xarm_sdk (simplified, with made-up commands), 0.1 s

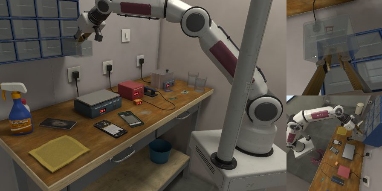R 457 686 1209, 60 48 -64, -62 78 0, 17. Camera -583 601 1354, 90 -22 -37, -21 -98 5
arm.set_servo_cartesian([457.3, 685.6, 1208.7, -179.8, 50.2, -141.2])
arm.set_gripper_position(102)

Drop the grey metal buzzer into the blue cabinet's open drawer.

arm.set_servo_cartesian([457.5, 685.5, 1208.7, -179.9, 50.2, -141.2])
arm.set_gripper_position(162)
